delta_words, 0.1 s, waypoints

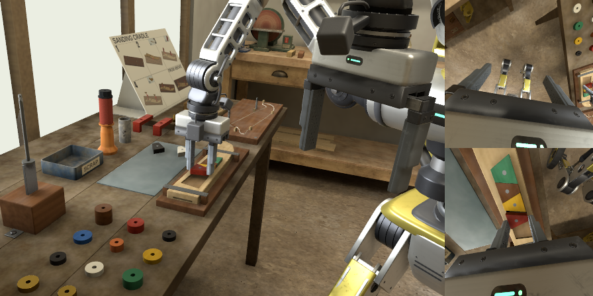R -24 380 819, 0 100 0, 92 0 -40, 40. L 150 162 396, 0 100 0, -58 0 82, 110. Camera 439, 3 37 93, 100 -7 0

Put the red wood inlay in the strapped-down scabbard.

R right 1 down 7 away 3 tipaway 0 close 10 L left 1 away 1
